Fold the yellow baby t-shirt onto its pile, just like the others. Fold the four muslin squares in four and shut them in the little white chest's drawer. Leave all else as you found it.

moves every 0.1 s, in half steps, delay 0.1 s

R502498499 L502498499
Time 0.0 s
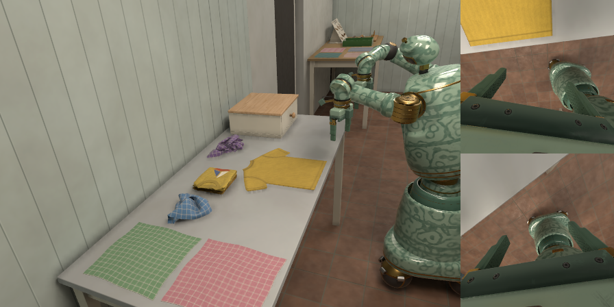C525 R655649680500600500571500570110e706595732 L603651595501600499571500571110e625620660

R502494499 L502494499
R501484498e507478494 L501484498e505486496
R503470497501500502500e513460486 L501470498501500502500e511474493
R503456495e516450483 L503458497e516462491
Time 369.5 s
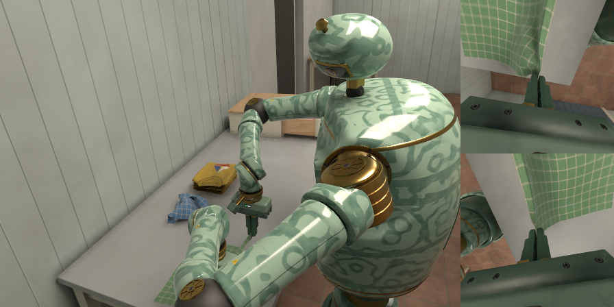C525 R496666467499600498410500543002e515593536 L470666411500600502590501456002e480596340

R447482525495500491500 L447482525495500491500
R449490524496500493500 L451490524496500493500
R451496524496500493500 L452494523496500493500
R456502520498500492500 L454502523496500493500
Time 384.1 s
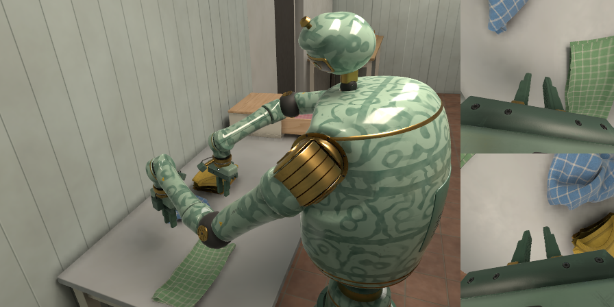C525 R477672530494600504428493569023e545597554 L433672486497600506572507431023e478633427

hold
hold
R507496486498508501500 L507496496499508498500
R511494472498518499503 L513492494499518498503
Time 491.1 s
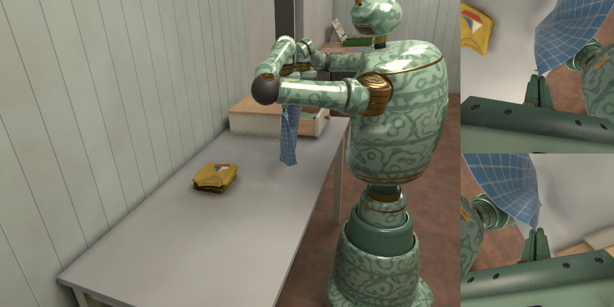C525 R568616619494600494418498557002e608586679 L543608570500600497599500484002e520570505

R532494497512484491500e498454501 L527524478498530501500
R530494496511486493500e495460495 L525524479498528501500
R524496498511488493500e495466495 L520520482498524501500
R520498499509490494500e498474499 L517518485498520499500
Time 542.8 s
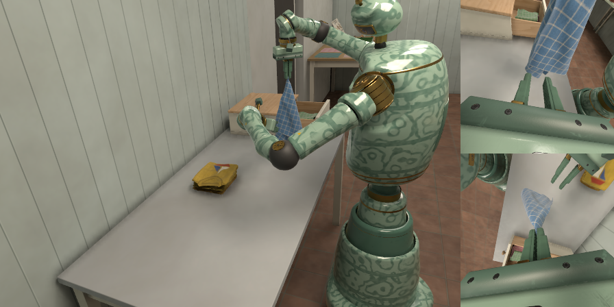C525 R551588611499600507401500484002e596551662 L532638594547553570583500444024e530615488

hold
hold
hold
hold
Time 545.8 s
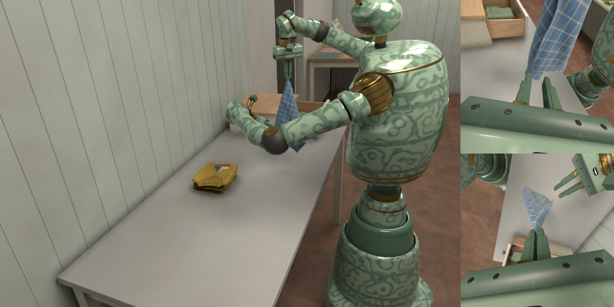C525 R551588611499600507401500484002e596551662 L530638602570555547556500417021e526610514

L495500518499526502500
L494500516501524502500e509484572
L496500516499522502500e515486571
L497500513499518502500e515486562
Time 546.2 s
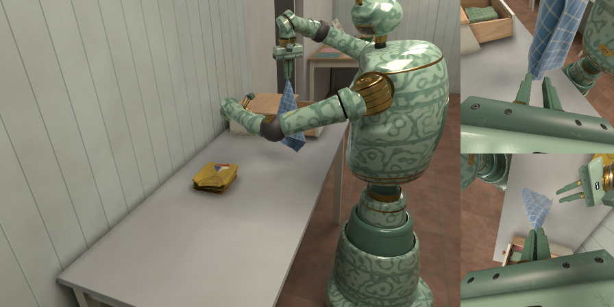C525 R551588611499600507401500484002e596551662 L529638605577555533539501408021e528606529

L500500506498510501500
L501500502500504500500
L499500498
hold
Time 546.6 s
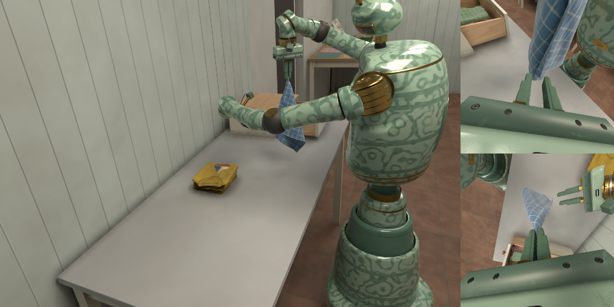C525 R551588611499600507401500484002e596551662 L529639607579556527532500405021e530605534

hold
hold
hold
L506504500
L511508503
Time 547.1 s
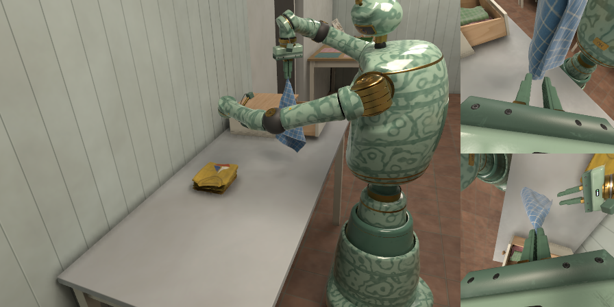C525 R551588611499600507401500484002e596551662 L529639607578556527532500405021e530605534

L516510504e506520498
L518512505e508524498
L520514505
L520514505
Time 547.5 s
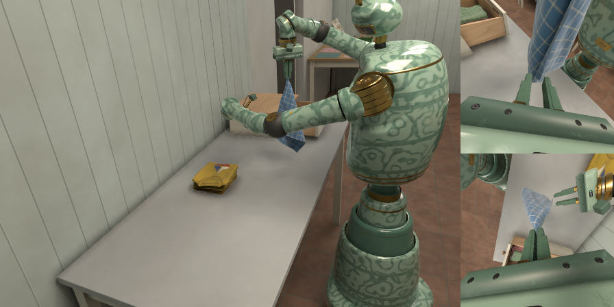C525 R551588611499600507401500484002e596551662 L533642608578556527532500405021e531609533

L518514505
L516514506
L516510506
L514506505
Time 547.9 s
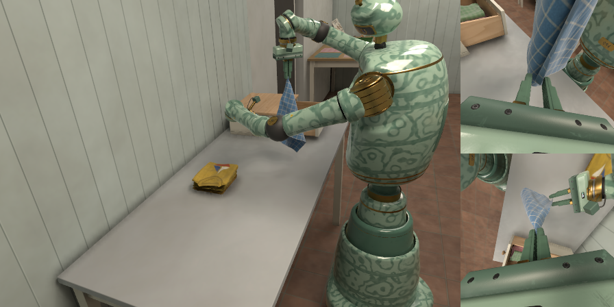C525 R551588611499600507401500484002e596551662 L536645609579556527532500405021e532612533

hold
L502500499
hold
hold
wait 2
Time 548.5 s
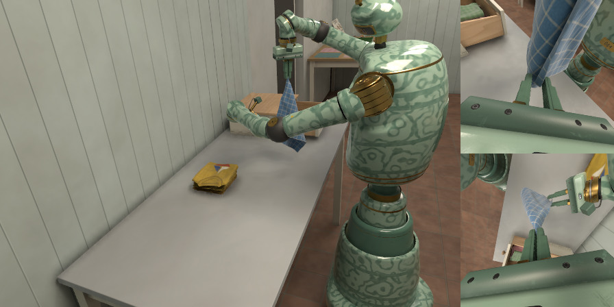C525 R551588611499600507401500484002e596551662 L537645609579556527532500405021e532612533

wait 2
L502500499500500500494
L504500501500500500489
hold
L502498501500500500497
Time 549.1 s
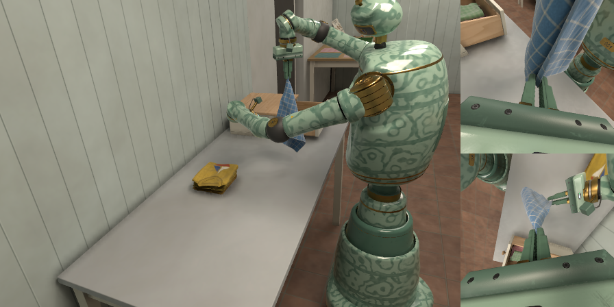C525 R551588611499600507401500484002e596551662 L537645609579556527532500405009e532612533

L500498500
L500498500500500500507
hold
hold
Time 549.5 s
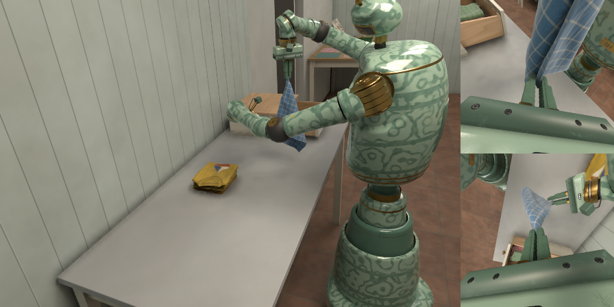C525 R551588611499600507401500484002e596551662 L537645609579556527532500405009e532612533

hold
L502498499500500500495
hold
hold
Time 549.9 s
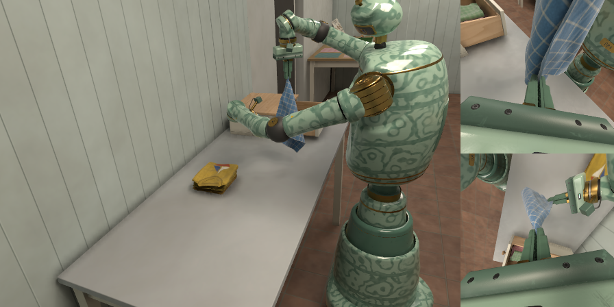C525 R551588611499600507401500484002e596551662 L537645609579556527532500405002e532612533

hold
hold
hold
hold
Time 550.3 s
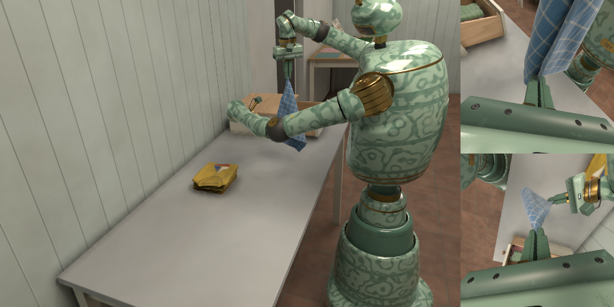C525 R551588611499600507401500484002e596551662 L537645609579556527532500405002e532612533

hold
hold
hold
hold
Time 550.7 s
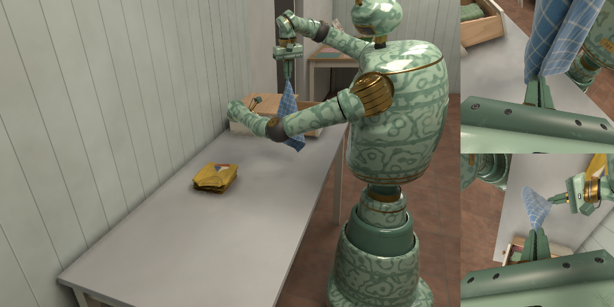C525 R551588611499600507401500484002e596551662 L537645609579556527532500405002e532612533

hold
hold
hold
hold
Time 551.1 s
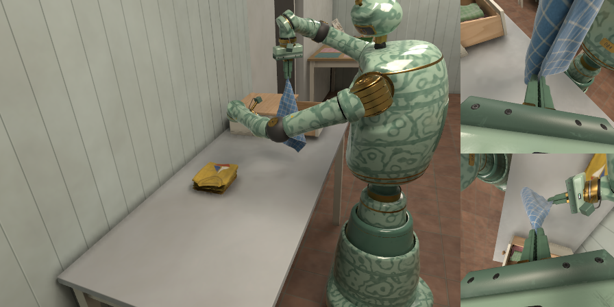C525 R551588611499600507401500484002e596551662 L537645609579556527532500405002e532612533

hold
hold
hold
hold
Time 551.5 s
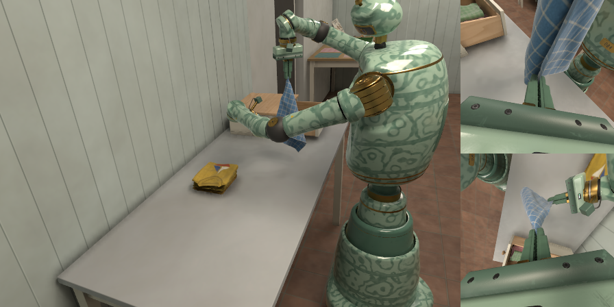C525 R551588611499600507401500484002e596551662 L537645609579556527532500405002e532612533

hold
hold
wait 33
R510500499500506500500 L498492492499496504500
R518500499500510500500 L496486485496490509500
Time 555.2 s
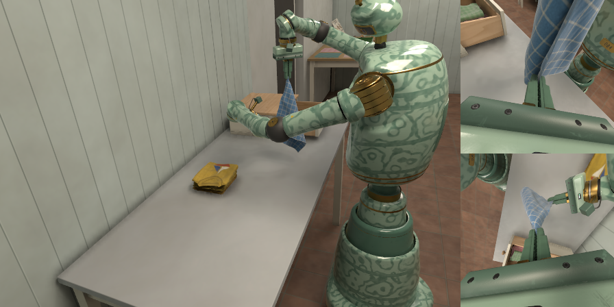C525 R551588611499600507401500484002e596551662 L537645609578556527533500405002e532612532

R525500500498514501500 L498482478495486514500
R527500501498514501500 L500480477493486514500
R528502503498516501500 L498480476493486514500
R528502503499518498500 L497478474494484516500
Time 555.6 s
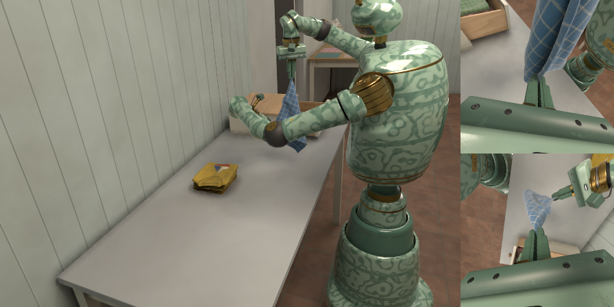C525 R557588612499600506400499495002e600549665 L536641605568565532543500410002e528612521

R528502505498518499500 L499478467492482517500
R528504505498518501500 L503476464490482515500
R529506509498520501500 L504476462488482516500
R528506511499520498500 L506476461488480518500
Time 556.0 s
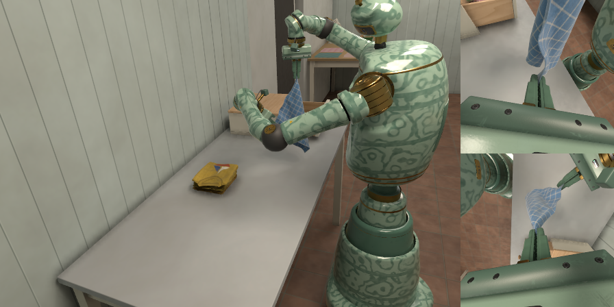C525 R562589612500600505400499507002e604548668 L536637598557574536553500415002e525609510

R524508512499520498500 L509478458488480518500
R520510513498522501500 L513476455486480516500
R516514514498522501500 L517476454484480517500
R516518514498522501500 L520476453484480517500
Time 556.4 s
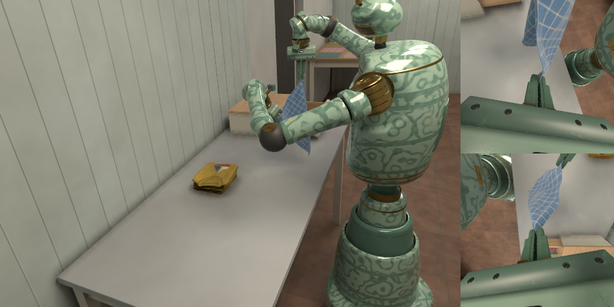C525 R566591615500600504403499523002e609548671 L538632589541584536565500424002e523603500

R512522513498520501500 L524476452483480515500
R508522514498520501500 L529478453481478515500
R504524514500518500500 L531478454481480513500
R503526512500516500500 L532480456481480513500
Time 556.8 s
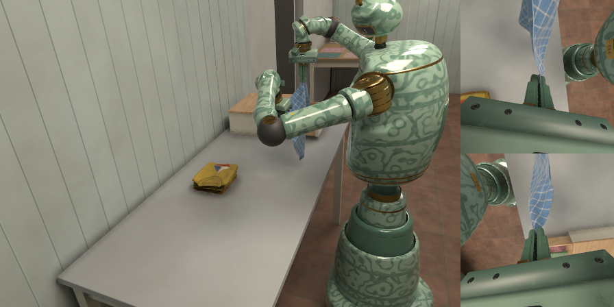C525 R569596618500600503407499537002e611550675 L543627580525592530576501435002e522593493

R504530507498510501500 L525482462481480513500
R509530504498506501500 L518484468480480512500
R515528500498504501500 L512484474482482509500
R520530497 L510484477482482509500
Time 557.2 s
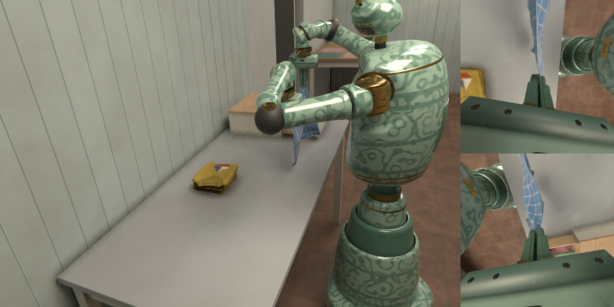C525 R570602620501600502410500544002e612554677 L547623572512597520585501447002e521583493

R521532492 L510484477482484509500
R521532492498500501500e498528509 L511486478482488509500
R519534493 L511486480480494510500
R518536491498500501500 L512486482480498510500
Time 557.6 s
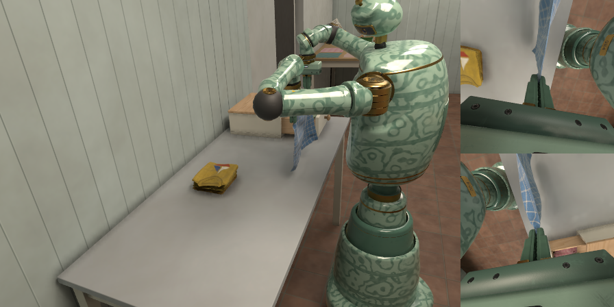C525 R574610618500600501410500544002e612559679 L550619567503600507590501456002e521572497

R518536489 L512486482482500509500
R516532489 L510486483485500506500
R509520494 L508490490490500503500
R504506499
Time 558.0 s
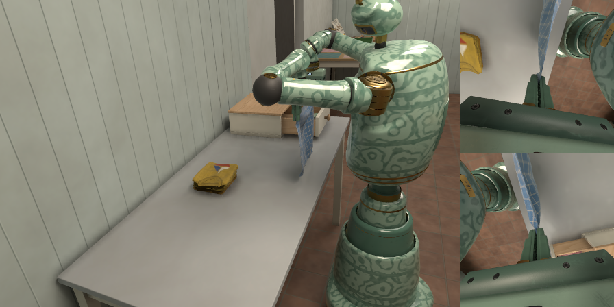C525 R577616616500600500410500544002e612563680 L552617564498600497590500457002e522565501

hold
hold
hold
hold
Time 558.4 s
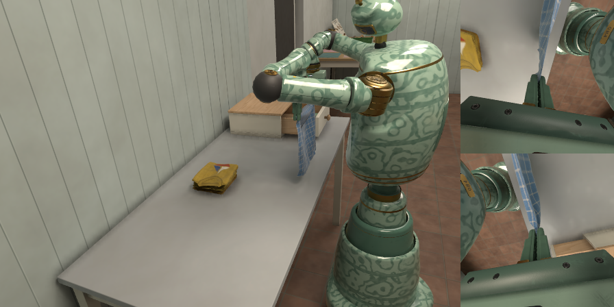C525 R577617616500600500410500544002e612563680 L552617564498600496590500456002e522565502

hold
hold
hold
hold
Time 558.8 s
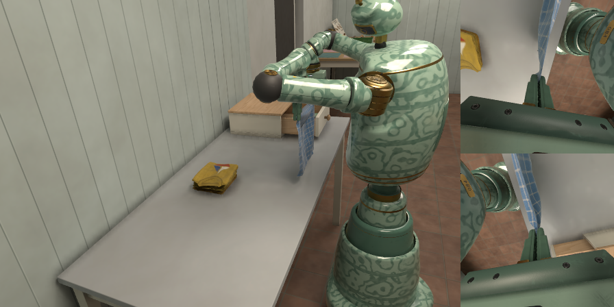C525 R577617616500600500410500544002e612563680 L552617564498600496590500456002e522565502

hold
hold
hold
hold
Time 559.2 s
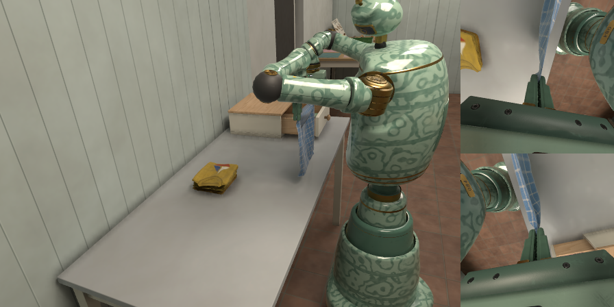C525 R577617616500600500410500544002e612563680 L552617564498600496590500456002e521565502

hold
hold
hold
hold
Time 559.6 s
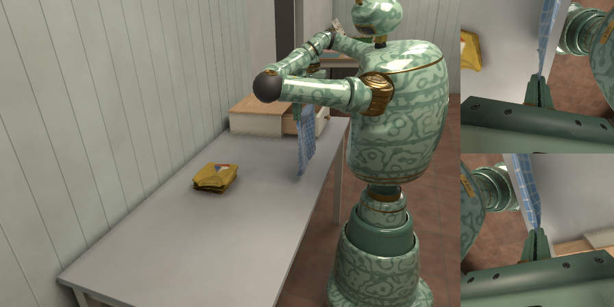C525 R577617616500600500410500544002e612563680 L552617564498600496590500456002e521565502

hold
hold
hold
hold
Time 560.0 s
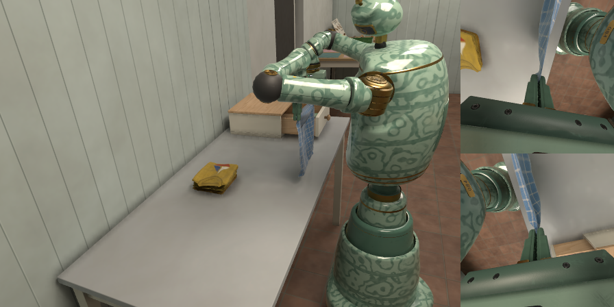C525 R577617616500600500410500544002e612563680 L552617564498600496590500456002e521565502

hold
hold
hold
hold
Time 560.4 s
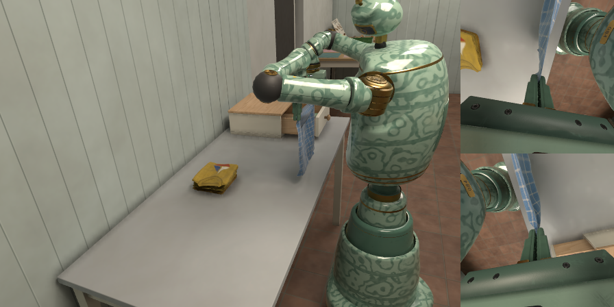C525 R577617616500600500410500544002e612563680 L552617564498600496590500456002e521565502

hold
hold
hold
hold
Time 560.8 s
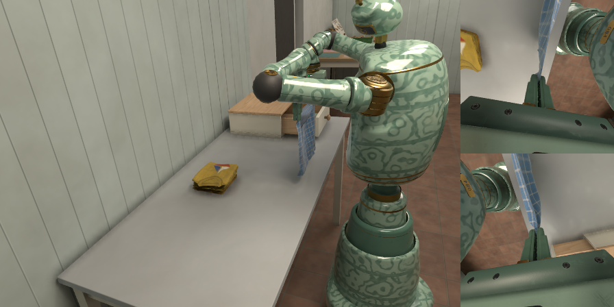C525 R577617616500600500410500544002e612563680 L552617564498600496590500456002e521565502

hold
hold
hold
hold
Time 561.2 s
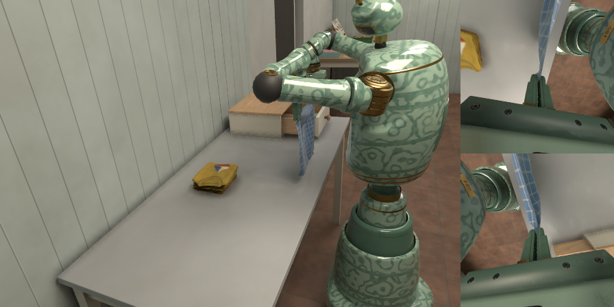C525 R577617616500600500410500544002e612563680 L552617564498600496590500456002e521565502

R507512496 L507510496
R512524492 L513522494
R512532492 L513528494e495528505
R509534495498500501500 L512530497
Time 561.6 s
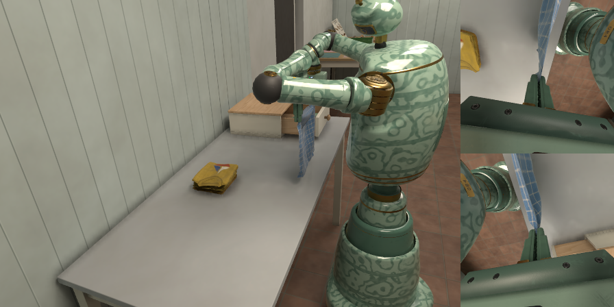C525 R579620615500600500410500544002e611566680 L553620564498600496590500456002e521568502

R504538499 L504534499
R496538501 L497536503498500499500
R481530507499500498500 L482530509497500497500
R467520515499500496500 L467520515
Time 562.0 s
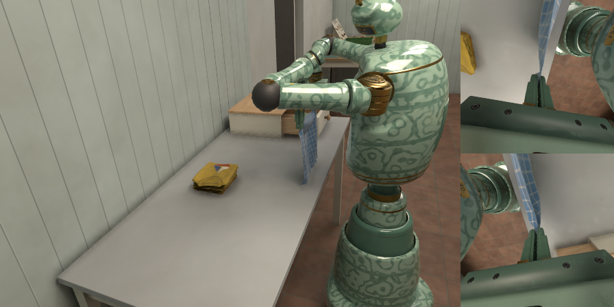C525 R578629616501600499410501544002e610572680 L553628564499600494590498456002e520574503

R458516520496500495500 L458516520499500496500
R456516520 L456514522499500496500
R454516521499500496500 L454514523499500496500
R452514521499500496500 L454514523499500496500
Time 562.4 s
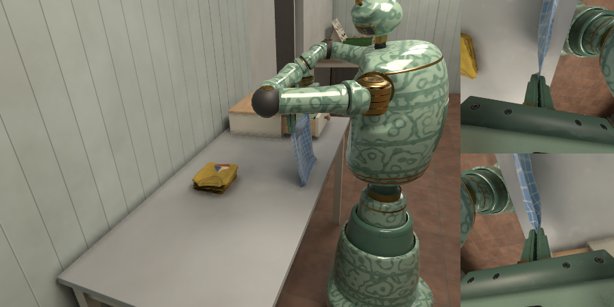C525 R570632620504600498410504544002e609576680 L545631568502600493590496456002e520578504

R452516521499500496500 L452516523499500496500
R450518522497500497500 L451518524499500496500
R450520522 L452520523497500497500
R451522524499500498500 L452522523e501528520
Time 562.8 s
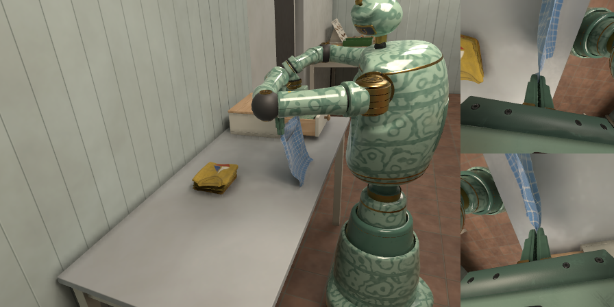C525 R559636624507600496410509543002e606580678 L534635573505600492590492456002e520582507

R452524523499500498500 L452524523499500498500
R454526521499500496500 L452526523499500498500
R454526521 L452526523499500496500
R454528521499500498500 L454528523
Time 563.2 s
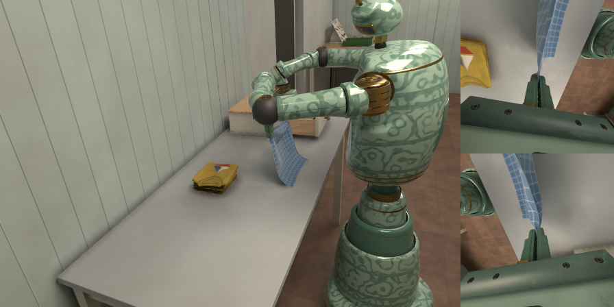C525 R548642630510599495411512543002e601584675 L523641579508599490589488456002e520587512

R456528520498500499500e480532481 L456528522499500498500
R457530518 L458528522
R459530517500500500500 L458528522
R459528517500500500500 L460528519500500500500
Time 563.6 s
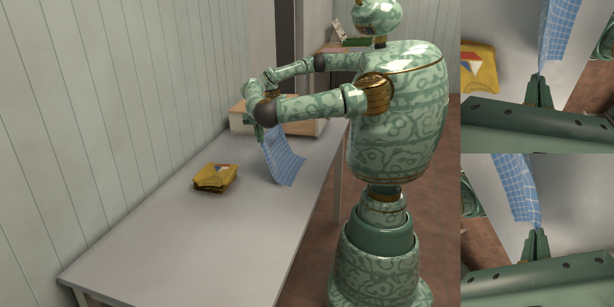C525 R540648634512599494411513543002e597590670 L515647582510599489589486457002e522592518

R461528517 L463528518
R465530516 L465528518
R467528515 L465528518
R469526515 L469526517
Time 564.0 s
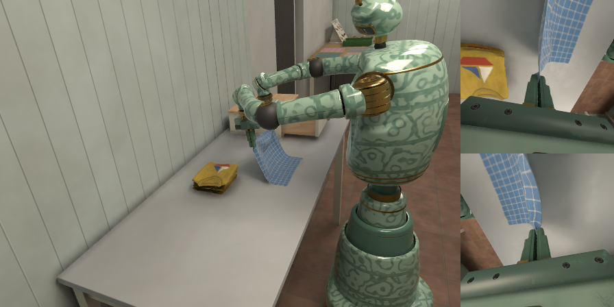C525 R531655638512599493411514543002e593594665 L506654587510599488589485456002e524596525

R470524512 L471524516
R472524512 L473524514
R476524511 L476522511
R480520510 L480520510
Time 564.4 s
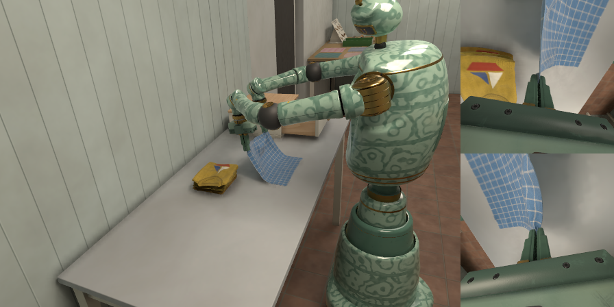C525 R526659641512599493411514543002e589597659 L501659589511599488589485456002e526599531

R487510506 L488510508
hold
hold
hold
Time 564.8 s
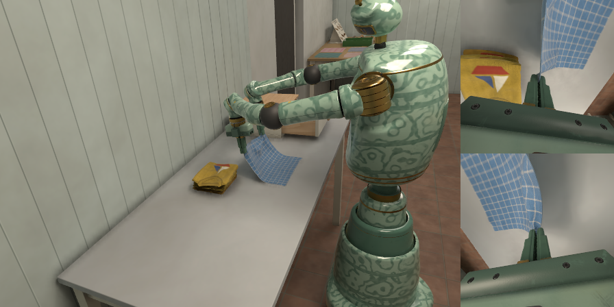C525 R523662642512599494411514543002e588598657 L499661590510599489589486456002e527599533

hold
R511500495503500503500 L509500495503498503500
R522500490504500507500 L521502492504498507500
R530502488505502509500 L530504488507500511500
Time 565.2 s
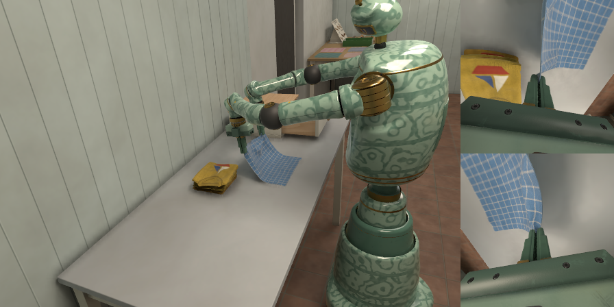C525 R525662641510599495410511543002e590598661 L500661590507599490590489457002e526600529

R532504487505502511500 L534504487507500511500
R534506487506500513500 L535506484508498512500
R536506486506500513500 L535506484506498513500
R537508484506500513500 L537510484506500513500
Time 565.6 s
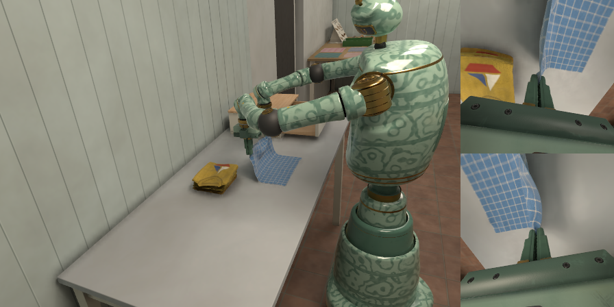C525 R532663638500600500410500544002e597599668 L507662587498600495590500457002e524602519

R537512484506500515500 L539514483508500514500
R537518484509500516500 L538518481509500516500
R539520483509500516500 L539520483509500516500
R538522481507500517500 L539522483508500514500
